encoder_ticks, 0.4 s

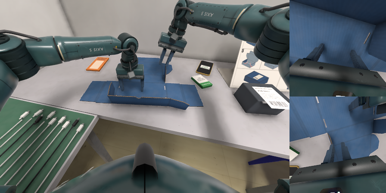R joints 108 13 -112 47 -53 83 -146, 608 -94 102, 0 24 -97, 7 97 24, 22. L joints 98 18 -100 79 -81 84 -124, 516 61 15, 1 0 -100, 6 100 0, 84. Torso joints 235. Base. Head 0 45. Camera 108 0 365, 71 0 -71, 0 -100 0
3275,2199,779,2587,1440,2989,383,22,3167,2258,905,2951,1125,3000,641,84,235,0,0,2048,2048,2560

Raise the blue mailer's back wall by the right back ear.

3268,2095,732,2426,1394,3107,334,22,3150,2254,894,2947,1119,2987,641,85,233,0,0,2048,2048,2560
